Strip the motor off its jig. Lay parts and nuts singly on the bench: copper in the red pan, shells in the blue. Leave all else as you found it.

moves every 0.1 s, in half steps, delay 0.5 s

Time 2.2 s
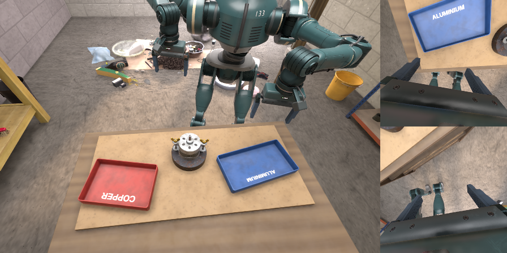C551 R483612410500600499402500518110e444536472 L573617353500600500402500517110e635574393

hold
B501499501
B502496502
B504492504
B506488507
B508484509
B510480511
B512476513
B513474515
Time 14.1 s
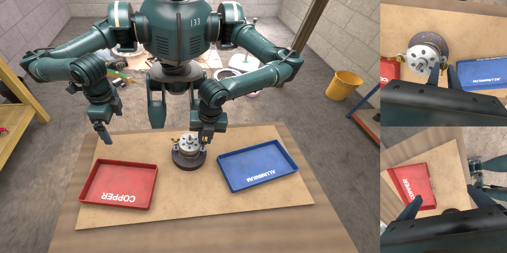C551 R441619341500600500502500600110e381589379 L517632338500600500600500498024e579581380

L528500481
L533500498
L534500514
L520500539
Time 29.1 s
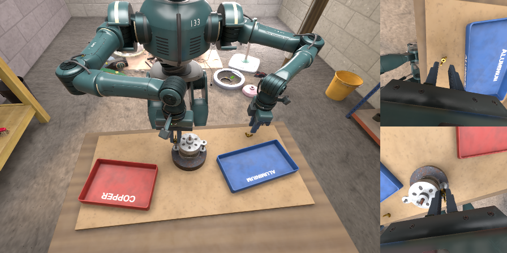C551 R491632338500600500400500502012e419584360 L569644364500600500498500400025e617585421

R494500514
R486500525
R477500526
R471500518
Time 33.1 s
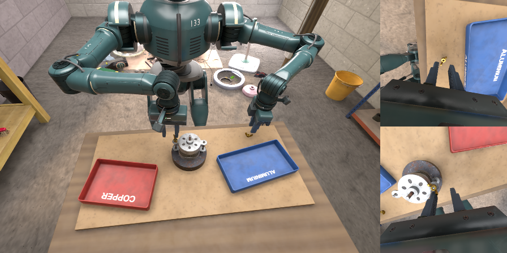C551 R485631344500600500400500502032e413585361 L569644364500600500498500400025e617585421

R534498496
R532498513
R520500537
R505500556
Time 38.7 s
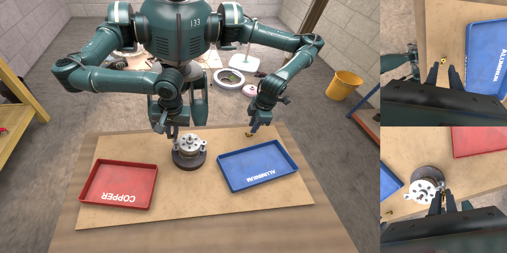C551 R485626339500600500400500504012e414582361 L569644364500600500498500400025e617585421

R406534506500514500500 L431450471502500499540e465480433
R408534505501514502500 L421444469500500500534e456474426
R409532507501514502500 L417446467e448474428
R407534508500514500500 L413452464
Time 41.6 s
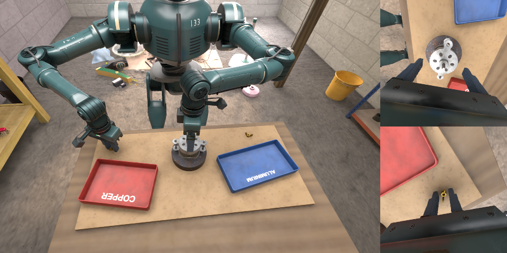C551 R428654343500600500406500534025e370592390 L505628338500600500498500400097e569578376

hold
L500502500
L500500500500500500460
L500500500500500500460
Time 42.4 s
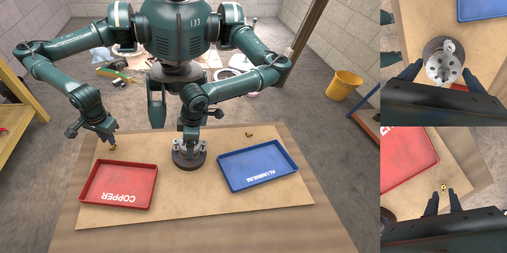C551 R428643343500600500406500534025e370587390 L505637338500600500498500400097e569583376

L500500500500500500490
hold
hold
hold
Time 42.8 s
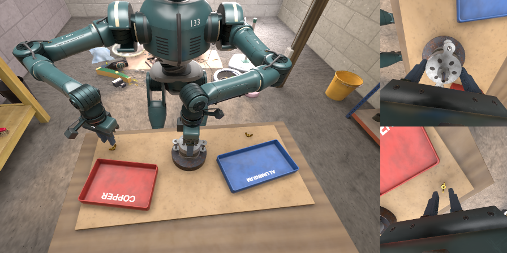C551 R428643343500600500406500534025e370587390 L505637338500600500498500400078e569583376

hold
L500492500
L500482500
L500468500
R502498499500502500505 L500456500
R509492500496502502500 L502446499
R521484498495500503500 L506444499
R538472496488498504500 L525456500500504500500
R555458494483500507500 L546474498500510500500
R571446494480500508500 L570496495500514500500
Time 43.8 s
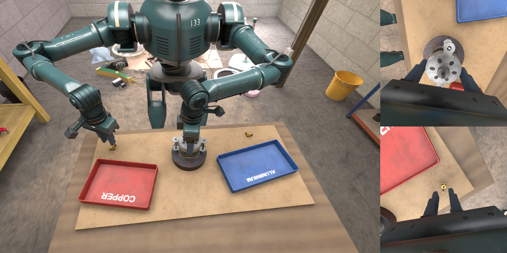C551 R428643343500600500406500534025e370587390 L505632338500600500498500400078e569580376

R579442492477500508500 L588512495500516500500
R584442492477500508500 L598522494500516500500
R587446493475500509500 L605526493500518500500
R588458492473500509500 L605526494502520499500e563510542
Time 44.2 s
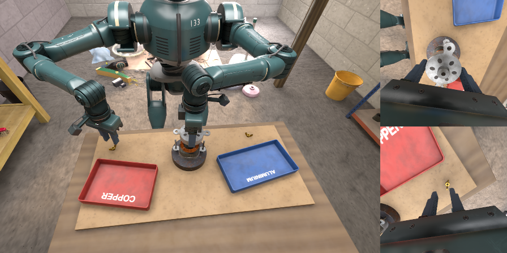C551 R433640343498600495406500534030e372587387 L507622338500600500497500400078e571576377

R593470492473500509500e591460450 L604526495502520499500e556506543
R597480492472500508500e604448457 L603526493499518498500
R600488493471500509500e611442466 L605526493497518499500
R602490492471498509500e621440477 L605526493500518500500
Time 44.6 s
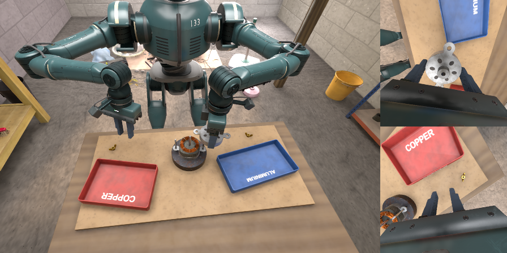C551 R450627341492597479406500534030e384583376 L525623337500600500485500401078e584577383

R600492493472498510500e622450488 L603526493500518500500
R594494494473500509500e622456499 L598528494500518500500
R583498495477500508500e608464509 L592530495500518500500
R561504495482498505500e577484509 L572538496499514498500
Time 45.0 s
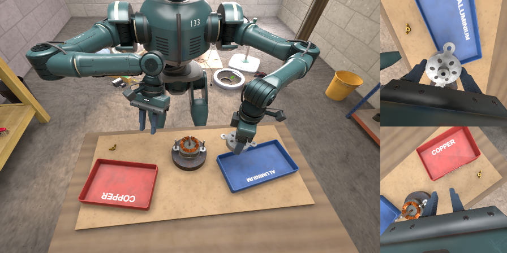C551 R471620339485590459406500534030e404575364 L549629336500600500471500404078e597579392

R539508497488498502500 L552550495499510498500
R520510499494500501500 L528556497
R507508501 L511556499
L503548501
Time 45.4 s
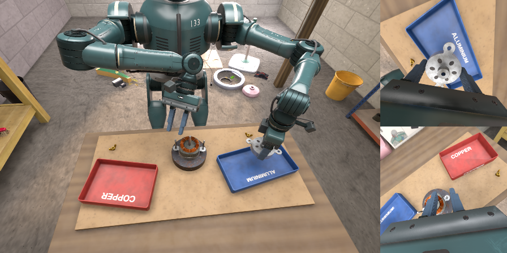C551 R493618337478578441406500535030e432563361 L572635334500600500458500409078e606582401

R500502500 L500534500
L499520498
L498508501
L498502501
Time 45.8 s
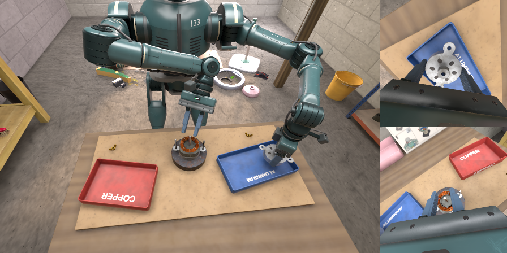C551 R502620337476571434406500534030e444562363 L584646333500600500451500413078e608586404

hold
hold
L500502500500500500513
hold
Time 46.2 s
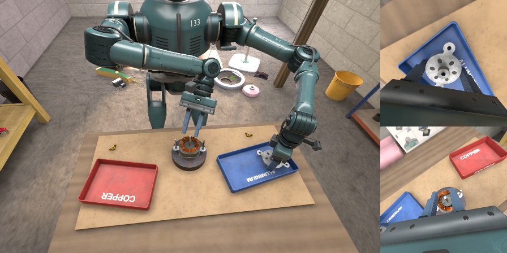C551 R503620337476571434406500534030e444562362 L584654333500600500451500413078e607589404

hold
hold
R500504500 L500492500
R500514500 L500480500
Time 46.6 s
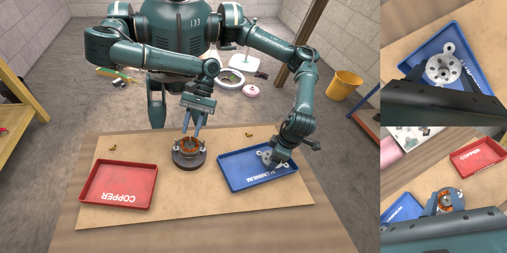C551 R503620337476571434406500534030e444562362 L584654333500600500451500413078e607589403

R500526500 L500468500
R500538500 L500458500
R500540500 L500454500
R498530501 L500464500
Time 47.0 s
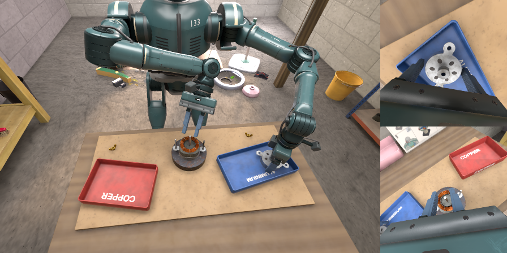C551 R503621337476571434406500534030e444562362 L584654334500600500451500413091e607589404

R499518503 L502476499
R500508500
L500498500
R500500500
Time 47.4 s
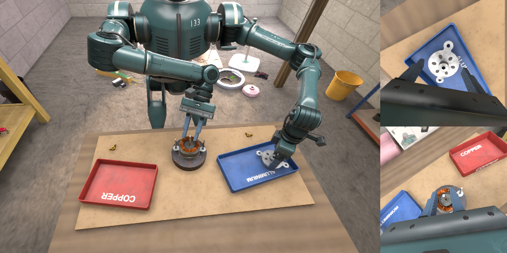C551 R503627337476571434406500534030e445565362 L584647333500600500451500413091e608587404

R500498500500500500470
hold
R500500500
hold
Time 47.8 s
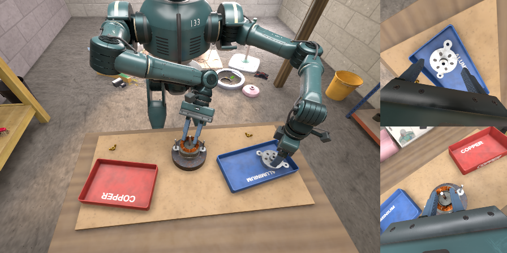C551 R503631337476571434406500534030e446567362 L584642333500600500451500413091e608585404

hold
hold
hold
hold
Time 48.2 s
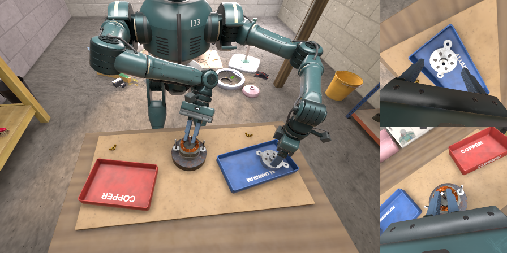C551 R503630337476571434406500534008e446567362 L584642333500600500451500413091e608585404

R500494500 L500490500
R500486500 L500476500
R500468500 L500454500
R500448500 L496438502502500504500
R500428500 L489436508507496512500
R498416501e489448513 L480442513512490523508
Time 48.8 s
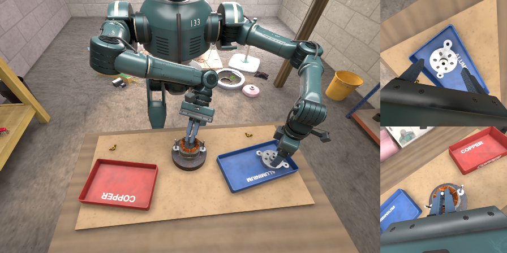C551 R503630337476571434406500534007e446567362 L584642333500600500451500413091e608585404

R494418501504504498500e486440516 L466456518517484536500
R483432502512508496500e481440519 L457470521521480548500
R467464506522518491500e462466509 L451480523523476556500
R449498511533528485500 L449480524522476559500
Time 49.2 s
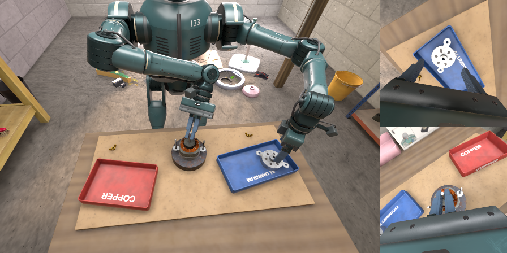C551 R503622337476571434406500534007e444561363 L583631334498600501451500413091e608581404

R433528515542536478500 L449480523519476562500
R425548517549542468500 L449478520517474563500
R424556519548544463500 L451476519513474563500e521530536
R424556519548544459500 L451474519509476565500
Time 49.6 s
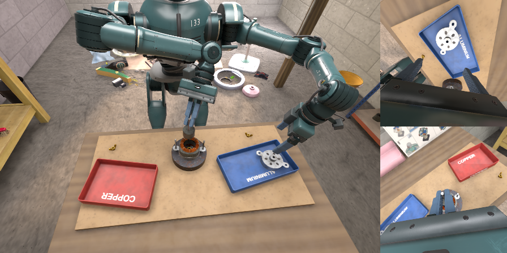C551 R500606337475576440408500538007e439550366 L575622338467594512463499407099e608582404

R428552518544544454500 L455472517507476564500
R431550516539544450500 L458472515503476562500
R430548512536544447500 L465476514501476558500
R430546509530544446500 L470478511501480549500
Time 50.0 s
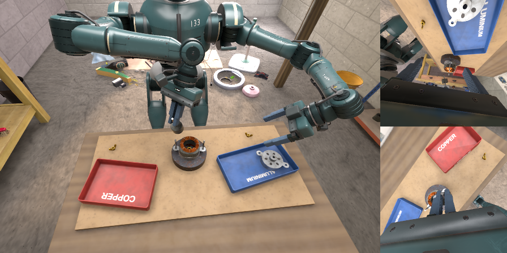C551 R487612340479593470420501560007e424557363 L566619342431570514480500402099e611588408

R434546508525542444500 L480484508498488535500
R437544504520540447500 L489490506498492522500
R449548502514534454500 L495496503499496512500
R462552500508526464500
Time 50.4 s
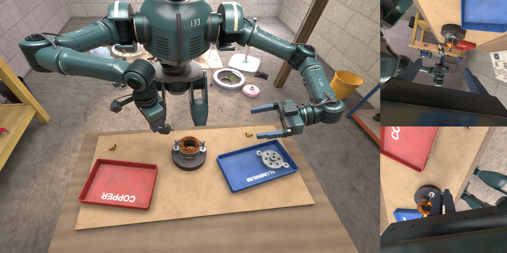C551 R471624344511599506445501583007e396573368 L555613346404529501499499400099e616595420

R474558498504516478500
R488556499502508490500
R496548502 L500500500
R501534502
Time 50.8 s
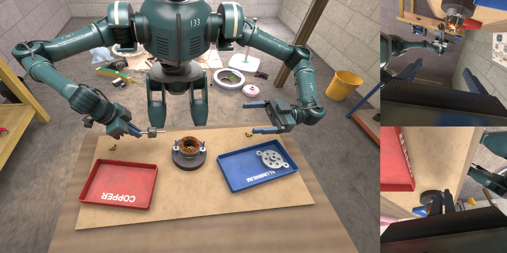C551 R456635346554583514475500597007e371586389 L550609348401502490510500400099e617600427

R500520500
R500508500
hold
R501498502501500497500
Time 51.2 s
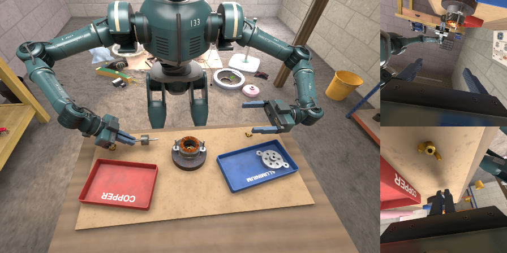C551 R450649346570571508489500599007e365593398 L550609348401500490510500401099e617600427

hold
hold
R498500501
R500504500500500500513
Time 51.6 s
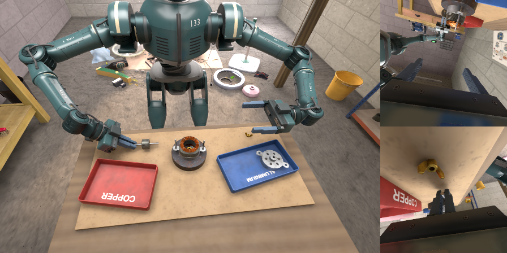C551 R450653346570571508489500599007e366594397 L550609348401500490510500401099e617600427

hold
hold
hold
R498498501
R496490500
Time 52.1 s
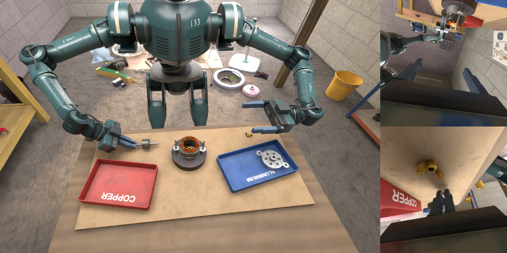C551 R450653346570571508489500599007e366594398 L550609348401500490510500401099e617600427

R493476499
R494458497499500503500
R498444496498500505540
R513438495499500512540
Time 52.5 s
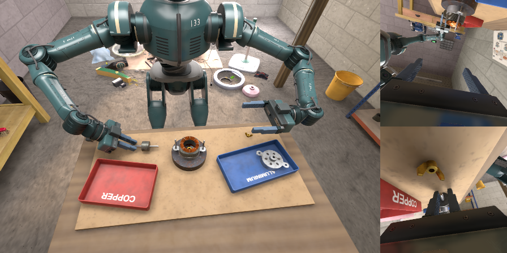C551 R450653346570571508489500599020e366594398 L550609348401500490510500401099e617600427

R533438494499500519540
R557444493497498524540
R573452493495500530540e550470428
R581456491494500532535e571464415
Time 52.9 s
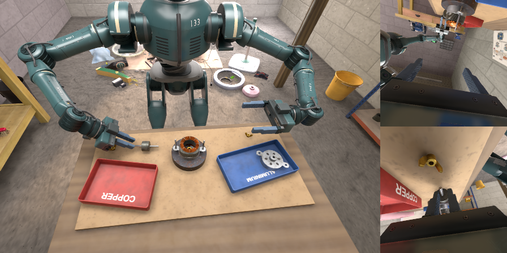C551 R449646345569572507489500599020e365591399 L550609348401500490510500401099e617600427

R581462491496498531500e582462416
R583472490497496533500e599460418
R587480490495494534500e616458423
R589490489493492533500
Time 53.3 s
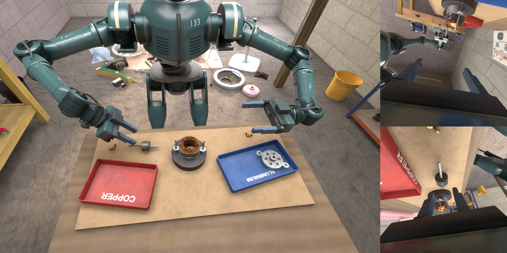C551 R456635344560580507489500599048e369588392 L550609348401500490510500401099e617600427

R589498489493490533500
R583504490494490532500
R576506490494490528500
R559508492493492522500
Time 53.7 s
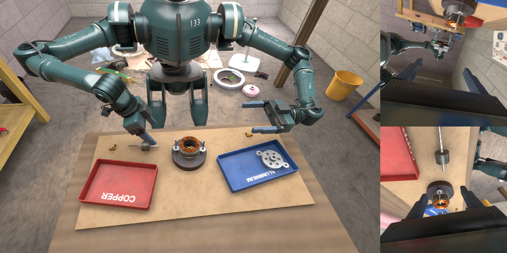C551 R477626342534594505486500599083e394577369 L550609348401500490510500401099e617600427

R538510496496494514500
R519512497
R504510500498500501500
hold
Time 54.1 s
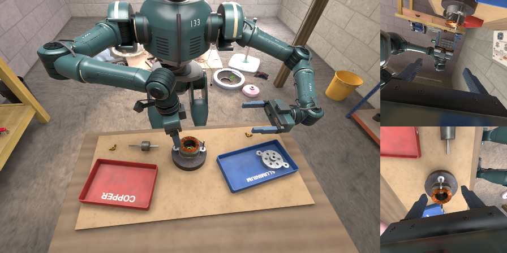C551 R494625340512599503480499598083e416572361 L550609348401500490510500401099e617600427

hold
hold
R502510499
R502522499
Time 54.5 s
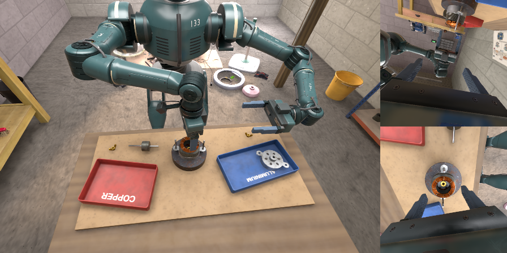C551 R503627338500600501476499597083e431571360 L550609348401500490510500401099e617600427

R500534500
R500538500
R500532500
R500522500
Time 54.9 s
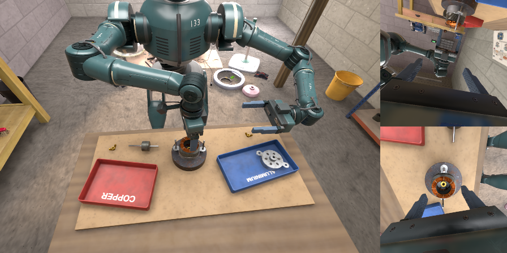C551 R503628338500600500476500597083e431571360 L550609348401500490510500401099e617600427

hold
R500502500
R500500500500500500460
R500500500500500500460
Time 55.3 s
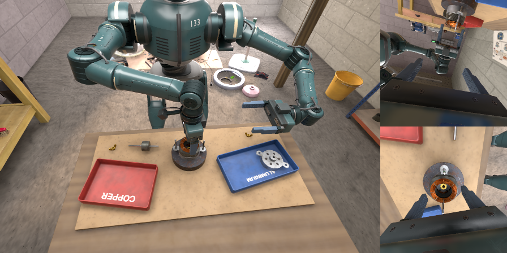C551 R503636338500600500476500597083e432575359 L550609348401500490510500401099e617600427

R500500500500500500460
R500500500500500500460
R500500500500500500490
R500500500500500500490
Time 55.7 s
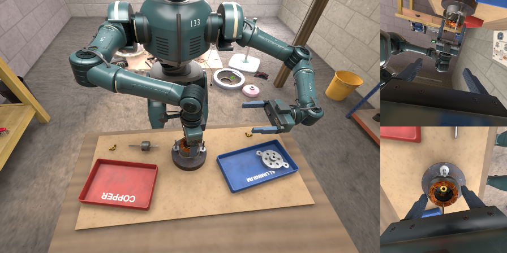C551 R503638338500600500476500597082e432576359 L550609348401500490510500401099e617600427

R500500500500500500490
hold
hold
hold
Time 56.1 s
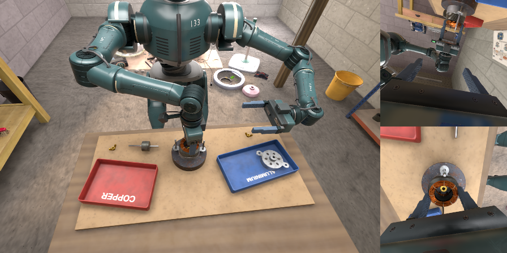C551 R503638338500600500476500597064e432576359 L550609348401500490510500401099e617600427

hold
R500492500
R500482500
R500466500
R500454500
R500440500501500497500
R500438500502500495500
R501446502503500485500
R503460505506502472500
R504472507510502459500
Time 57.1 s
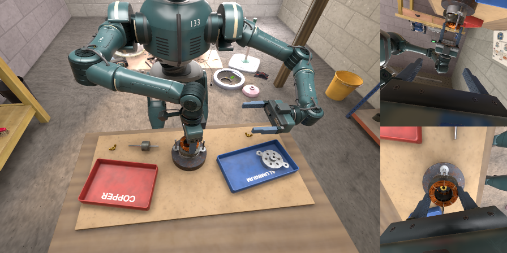C551 R503634338500600500476500597064e431574359 L550609348401500490510500401099e617600427

R502482508513502448500 L497500499
R502486508512502442500 L490500498
R503486510512504437500e408558523 L481500499
R500484509512504437500 L463500499e497498490
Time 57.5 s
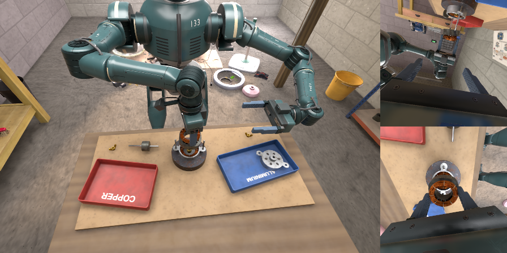C551 R503621339509600502476500597064e425570360 L550609348401500490510500401099e617600427

R500482509511502440500 L446500497
R500482509509504439500 L434498494
R499480507509504439500 L427500491
R497478506509504439500 L424500493
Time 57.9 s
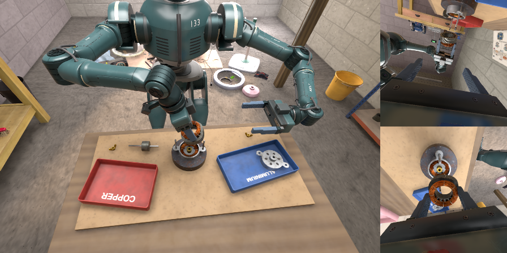C551 R504617340548587509478502598064e406581363 L549609348401500490510500401099e617601426

R496478505507504440500 L424500493
R494480505506504443500 L431500493
R493482504503504451500 L443498494
R496488502503502467500 L460498496
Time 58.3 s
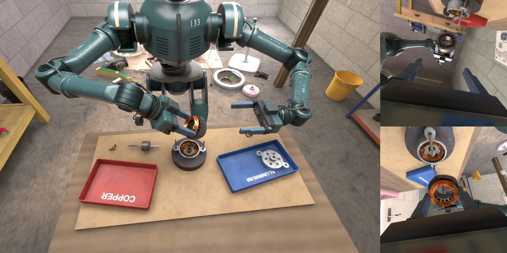C551 R504615342579560512482504598064e395593369 L538609347401500490510500401099e615601423

R498492501502502478500 L474500498
R499494503
R499496503500500496500 L498500501
hold
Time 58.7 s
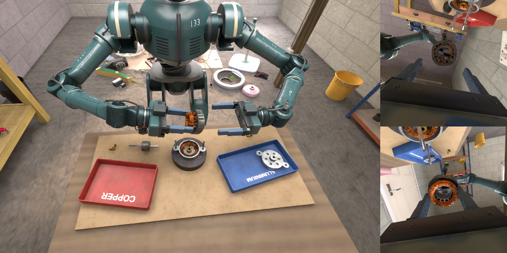C551 R503610343598518512487506599064e389612380 L522609345401500490510500401099e611605417

hold
L489502501502494504500
L479504502502486508500e501510511
L467506502501484511500
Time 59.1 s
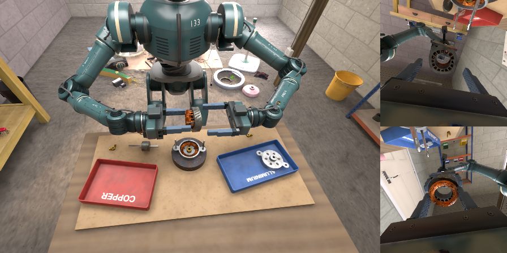C551 R502609343600500510490506599064e390621385 L515609344401500490510500401099e609606414

L461506498501484511500
L467502497
L478498498
L489498497500498500500
